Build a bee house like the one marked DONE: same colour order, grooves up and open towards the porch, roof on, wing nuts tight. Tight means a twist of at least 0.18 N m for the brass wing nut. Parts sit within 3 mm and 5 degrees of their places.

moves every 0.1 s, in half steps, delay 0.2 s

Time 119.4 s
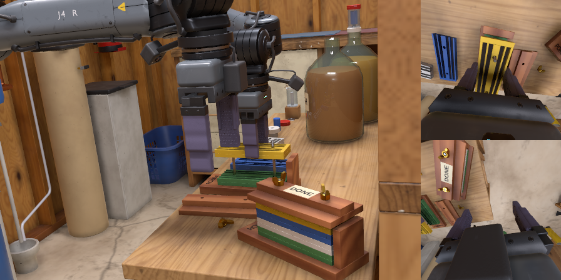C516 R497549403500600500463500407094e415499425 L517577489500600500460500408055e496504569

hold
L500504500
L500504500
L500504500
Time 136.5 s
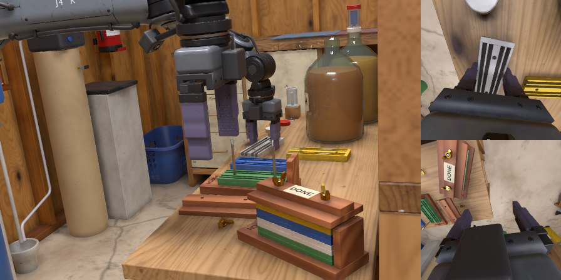C516 R497545403500600500463500407094e415495425 L527596561500600500583500444055e456489574

L497404425500552500500e483484514
L494404405500568500500e500492516
L495420397500574500500e522504517
L494440393499576502500
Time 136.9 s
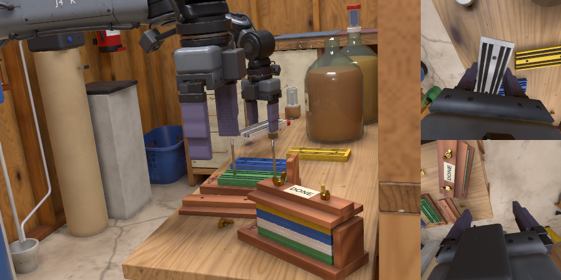C516 R497545403500600500463500407094e415495425 L527582553500600500571500429055e451485577

L496468392499578502500
L496488392500578500500
L496498400500574500500
L495500409500568502500
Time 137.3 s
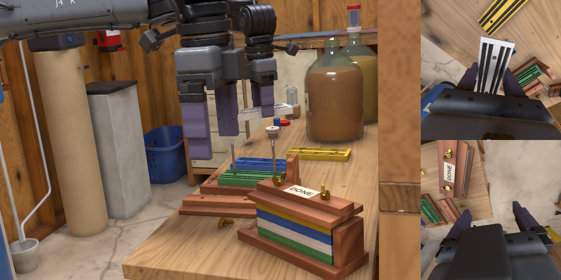C516 R497545403500600500463500407094e415495425 L525566530500600500521500402055e460489580

L496502429499548502500
L498500455498530500500
L498500484500514500500
L499500496500504500500
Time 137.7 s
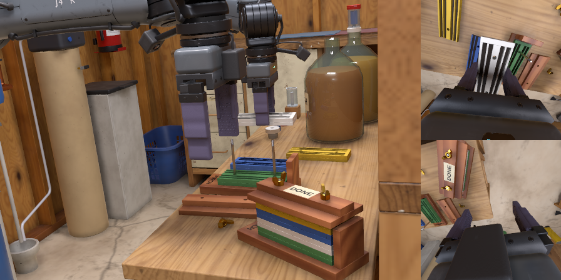C516 R497545402500600500463500407094e415495425 L524565508500600500466500406055e474496575

hold
L500500500
hold
hold
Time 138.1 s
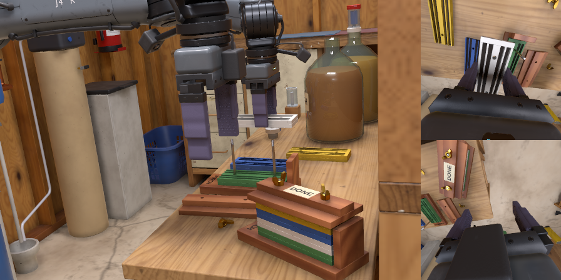C516 R497545403500600500463500407094e415495425 L524565506500600500460500408055e476497574

hold
L495488487
L487480468
L475492444
L470508431
L476522440
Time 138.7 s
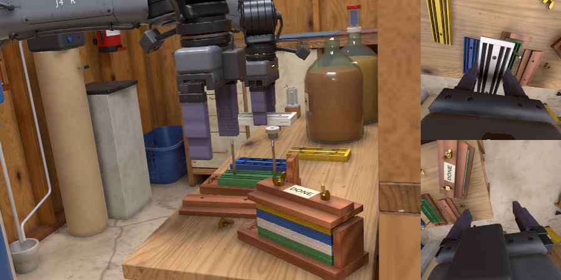C516 R497545403500600500463500407094e415495425 L522563502500600500460500408055e475497572

L482528459
L490518482
hold
L500500500
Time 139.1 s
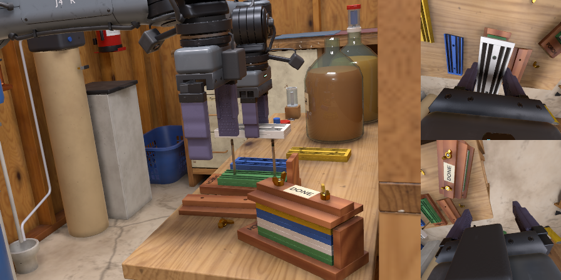C516 R497545403500600500463500407094e415495425 L517567490500600501460500408055e486500569

hold
hold
L500502500
hold
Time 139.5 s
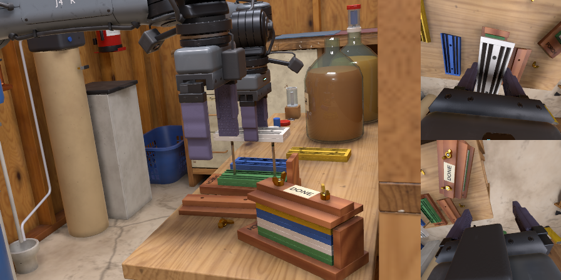C516 R497545403500600500463500407094e415495425 L517568489500600500460500408055e487500569

L500506500
L500510500
L500510500
L500508500
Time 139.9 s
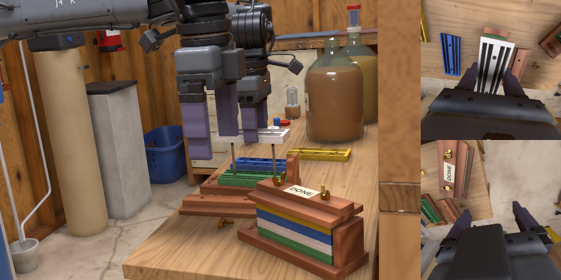C516 R497545403500600500463500407094e415495425 L517569489500600500460500408055e488500569

hold
hold
L500500500
L500510500
L500522500
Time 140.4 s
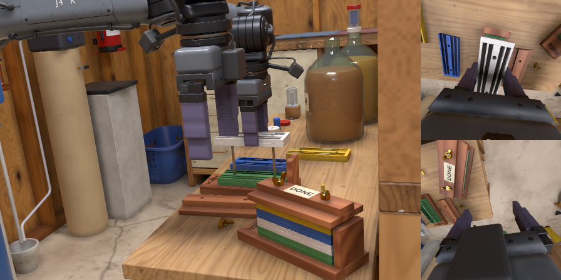C516 R497545403500600500463500407094e415495425 L517570489500600500460500408055e490500570

L500542500
L500560500
L500562500
L500552500e530498495
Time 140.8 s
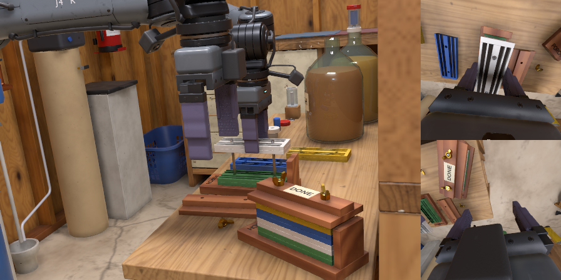C516 R497545403500600500463500407094e415495425 L517576489500600500460500408055e495500571

L500534500
R500500500 L500516500
L500508500
L500506500500500500517
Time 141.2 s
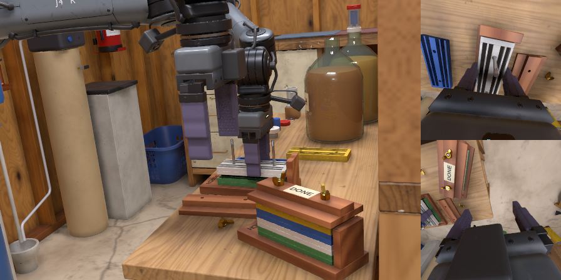C516 R497545403500600500463500407094e415495425 L517587489499600500460500408055e503500570

hold
L500502500
hold
hold
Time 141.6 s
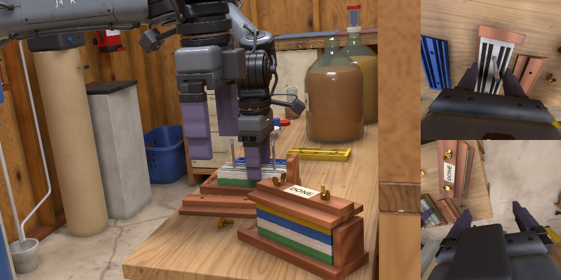C516 R497545403500600500463500407094e415495425 L517589489500600500460500408055e504500570

hold
hold
hold
L500486500
L500470500
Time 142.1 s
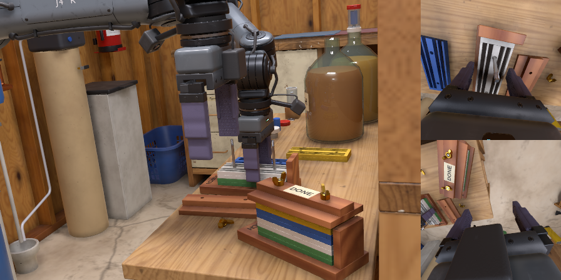C516 R497545403500600500463500407094e415495425 L517589489500600500460500408072e504500570

L499460506
L503456514
L509470537502502500500
L514490560
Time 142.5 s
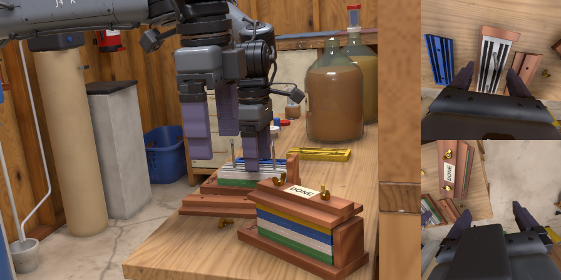C516 R497545403500600500463500407094e415495425 L517582490500600500460500408072e501499571

L519498584500502500500
L522500595e488470575
L521502598500504500500e494466571
L518504588e503464565
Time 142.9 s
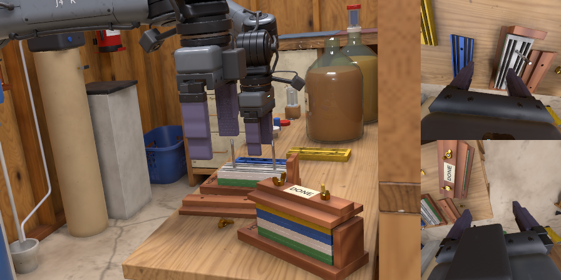C516 R497545403500600500463500407094e415495425 L520579505500600500459500409072e497496581

L515512564e511470547
L509520539e513482528
L504514516
L503504503
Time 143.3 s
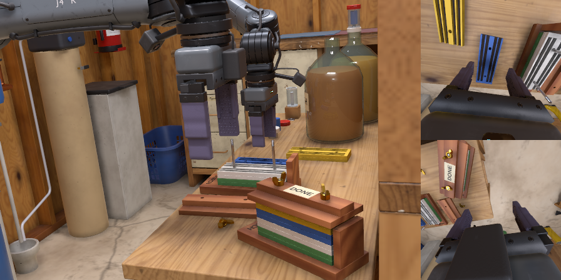C516 R497545403500600500463500407094e415495425 L524581522500600500457500410072e497489595

hold
L500500500
L500502500
L498516500
L500532500
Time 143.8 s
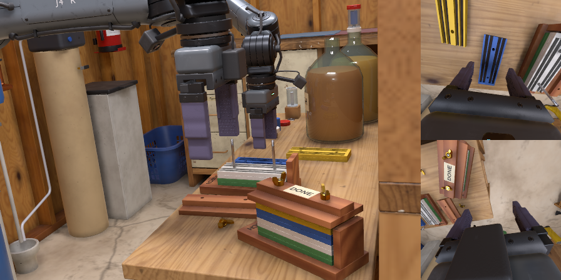C516 R497545403500600500463500407094e415495425 L524582523500600500457500410072e498488596

L500550500
L500562500
L500548500
L500526498
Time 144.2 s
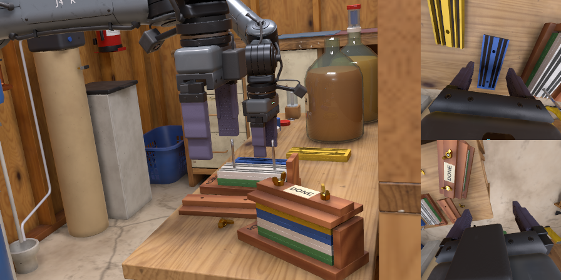C516 R497545403500600500463500407094e415495425 L524587523500600500457500410072e501489595

L498512500
L500506500500500498460
L500504500500502500460
L500504500500502500460
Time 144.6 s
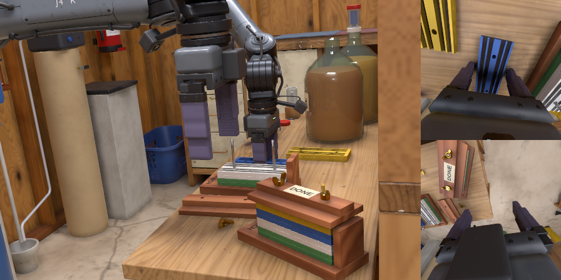C516 R497545403500600500463500407094e415495425 L524596523500600500457500410072e503490592

hold
hold
L500500502500498500460
L500500500500498500490
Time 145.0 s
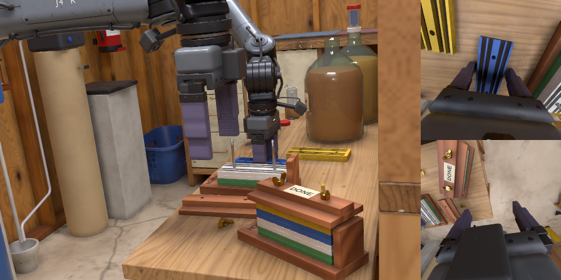C516 R497545403500600500463500407094e415495425 L524597523500600500456500410064e504490592

L500500500500500500490
L500500500500502500490
hold
hold
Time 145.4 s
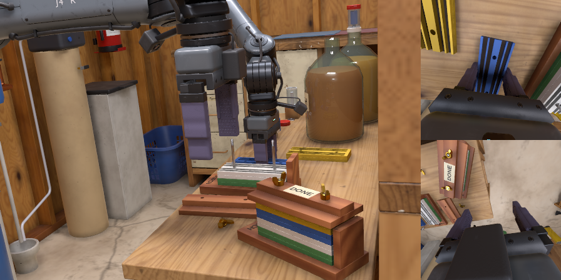C516 R497545403500600500463500407094e415495425 L524597523500600500457500410055e503490592

hold
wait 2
L500482500500496500500
L500460498500490500500e478494513
L497430495500472500500e454494513
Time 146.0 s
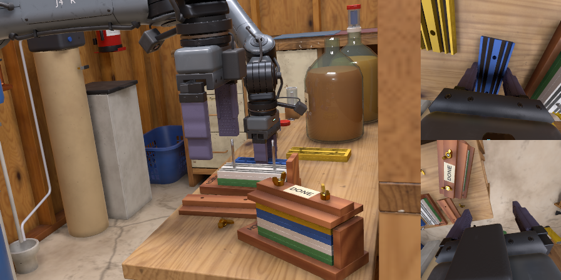C516 R497545403500600500463500407094e415495425 L524597523500600500457500410055e504490592

L493406489500448500500e423500503
L494396483500422500500e384510477
L496400482500404500500e356514443
L494428485500396502500e375506439
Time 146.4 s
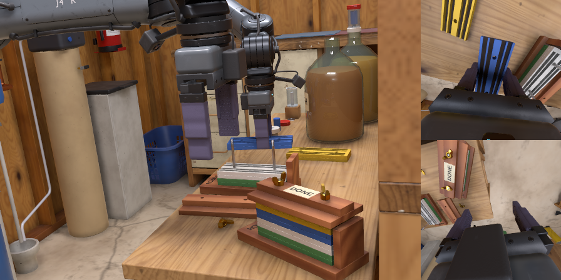C516 R497545403500600500463500407094e415495425 L524580521501600500485500401055e493489595

L493456485502394501500e425498458
L496478484502394500500
L496494482500396500500
L494500483500396500500
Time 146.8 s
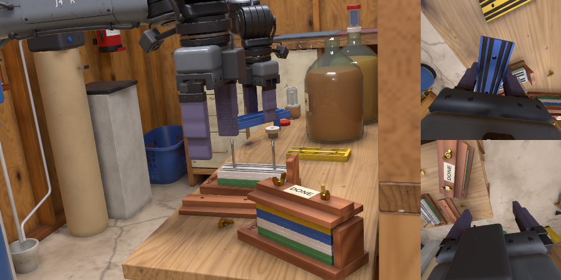C516 R497545403500600500463500407094e415495425 L522566518500600500552500415055e468490583

L494500481500396500500
L494498483500396498500
L494500483500396500500
L494500483500398500500
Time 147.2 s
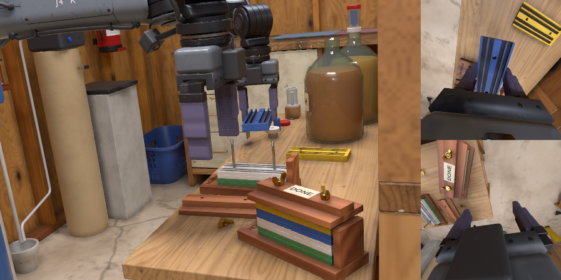C516 R497545403500600500463500407094e415495425 L521565514500600500598500479055e467490583

L494500481500398500500
L494500485500400500500
L496500484500406500500
L495500487500430500500
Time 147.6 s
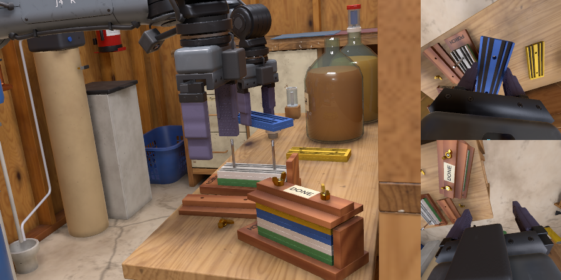C516 R497545403500600500463500407094e415495425 L520565511500600500584500555055e470491584

L498498492500458500500
L500498498500480500500
hold
hold
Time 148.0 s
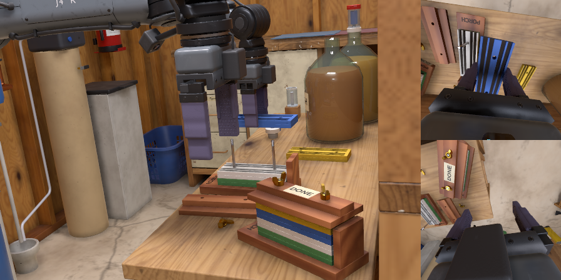C516 R497545403500600500463500407094e415495425 L519565508500600500543500590055e473493582

L500500500500500500500
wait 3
L494488485
L486480466
L479492445
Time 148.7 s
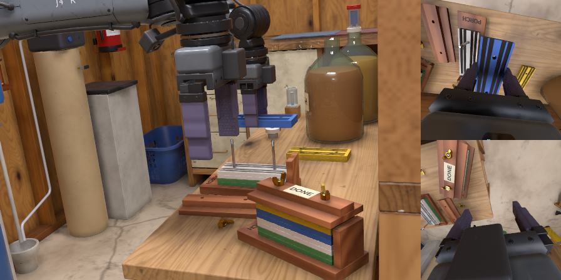C516 R497545403500600500463500407094e415495425 L519565508500600500540500591055e473493582

L472508431
L472520439
L482526459
L489518480
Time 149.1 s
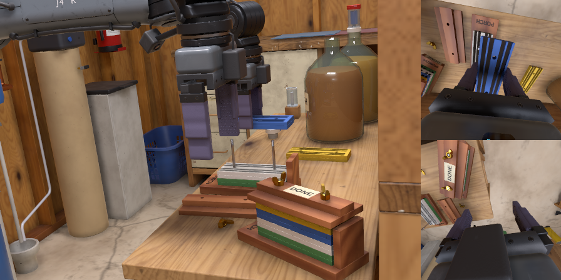C516 R497545403500600500463500407094e415495425 L515564499500600500540500591055e485496579

hold
hold
hold
L500500500
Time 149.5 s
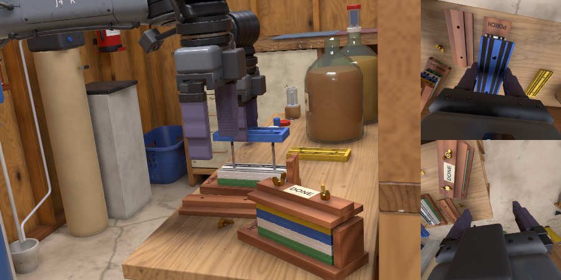C516 R497545403500600500463500407094e415495425 L512568491500600500540500591055e486498575

L502502500
L502504501
L500506502500498500500
L498510500
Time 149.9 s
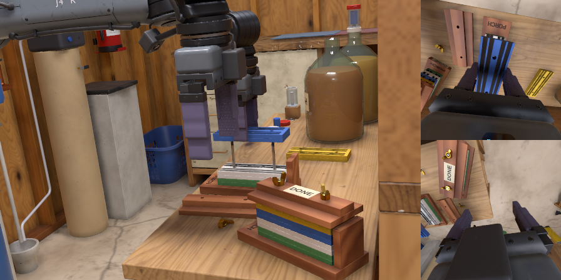C516 R497545403500600500463500407094e415495425 L512568491500600500540500591055e486498575

L500512498
L500508500
hold
hold
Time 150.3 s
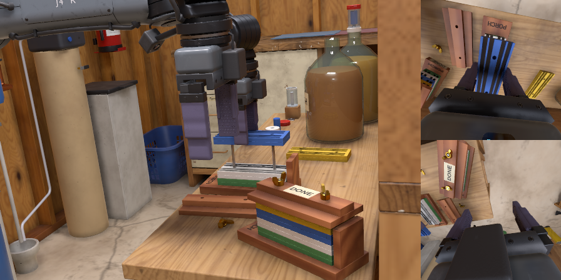C516 R497545403500600500463500407094e415495425 L512570491500600500540500592055e484498574

hold
L500502500
L500514500
L500530500
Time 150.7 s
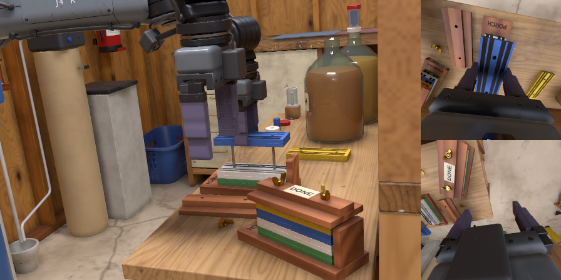C516 R497545403500600500463500407094e415495425 L512570492500600500540500592055e484498574

L500548498
L500560498
L500546500
L500526500
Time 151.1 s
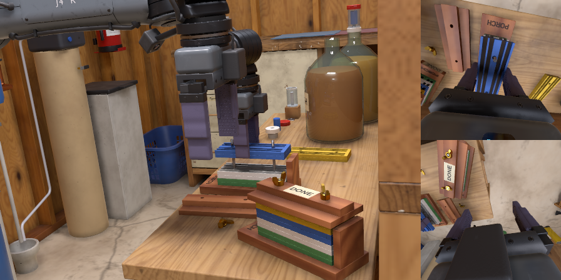C516 R497545403500600500463500407094e415495425 L512579491500600500540500592055e480498571

L500512500
L500506500500500500517
hold
L502502500
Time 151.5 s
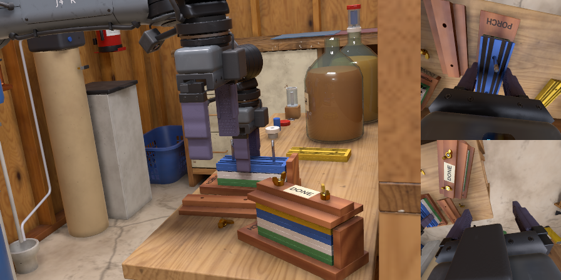C516 R497545403500600500463500407094e415495425 L512584491500600500540500592055e477499568

hold
hold
hold
hold
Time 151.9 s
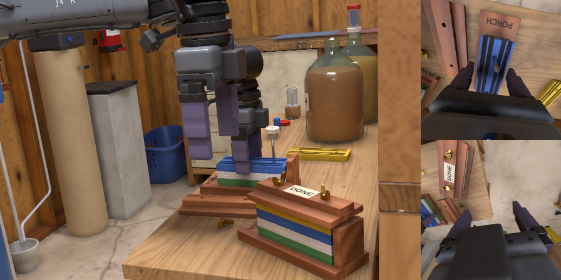C516 R497545403500600500463500407094e415495425 L512585491500600500540500592072e477499567

hold
L500484500
L500468502500502500500
L503458505500508500500
L508458508500518500500
L523472519500542500500
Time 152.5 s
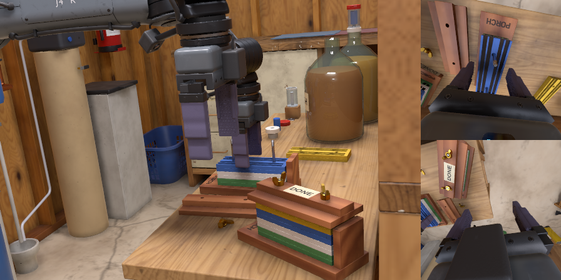C516 R497545403500600500463500407094e415495425 L512580492500600500541500591072e478499569

L536490531500568500500
L544500541500586500500
L551500544500596500500
L554500545500600500500
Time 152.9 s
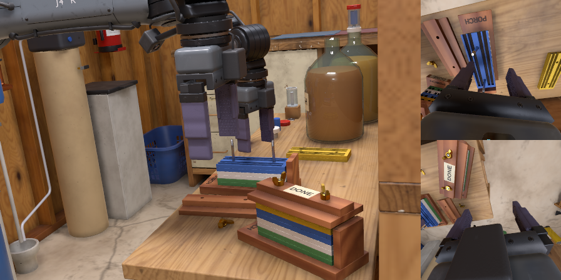C516 R497545403500600500463500407094e415495425 L518575497500600500573500568072e480497575

L554500547500600500500
L552500548500600500500
L554500545500602500500
L554500545500600500500
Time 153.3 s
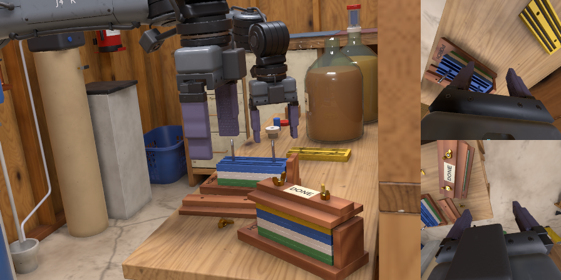C516 R497545403500600500463500407094e415495425 L528575506500600500600500508072e477496576

L554500545500600500500e520508489
L552500548502600500500e534508494
L552500546500600500500
L554500545500600500500
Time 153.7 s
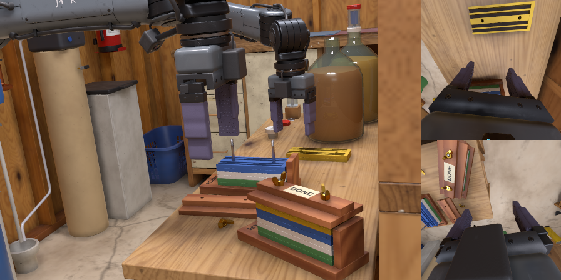C516 R497545403500600500463500407094e415495425 L542575517500600500570500429072e479498573

L554502545500600500500
L552512546500598500500e588480552
L547522543500588502500e580474551
L531530530500564502500
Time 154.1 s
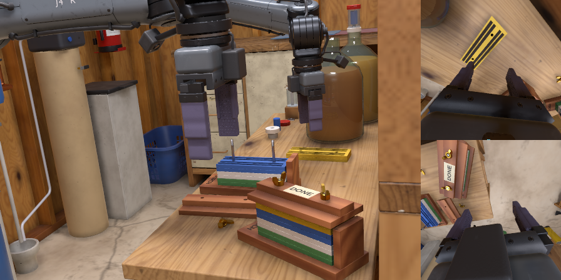C516 R497545403500600500463500407094e415495425 L552575526500600500509500400072e494497578

L521532518500540500500
L508522508500520498500
L503506503
hold
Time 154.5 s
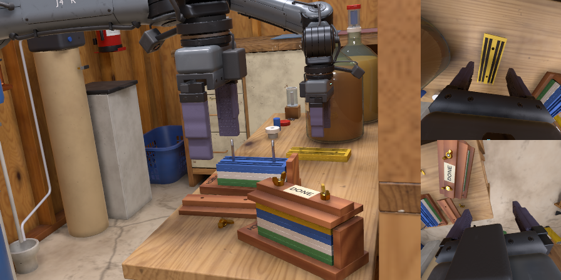C516 R497545403500600500463500407094e415495425 L560582533500600500457500410072e508492587

hold
L500514500
L500532500500500502500
L500552498
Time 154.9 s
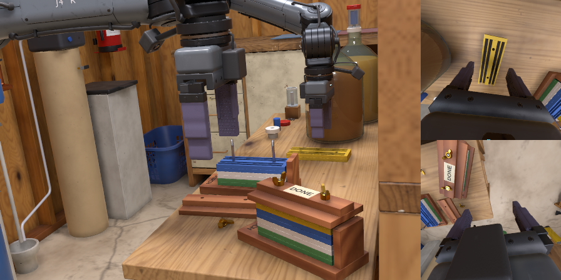C516 R497545403500600500463500407094e415495425 L560582533500600500457500410072e509492588

L500562498
L500548500
L500526500500500498500
L500512500
